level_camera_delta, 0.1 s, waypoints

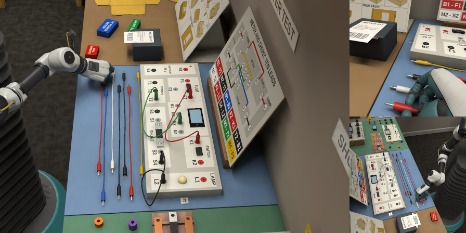R -234 1121 1384, 2 84 54, 100 -2 -1, 0, tips 18 34 106, 19 56 108, 6 43 66, -10 40 58, -21 40 53. Base. Camera 1131, 2 69 72, 100 -3 0

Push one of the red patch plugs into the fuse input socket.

R500487500500500500499t500504498i500495498m500501498r499503498l500501499 B500500500
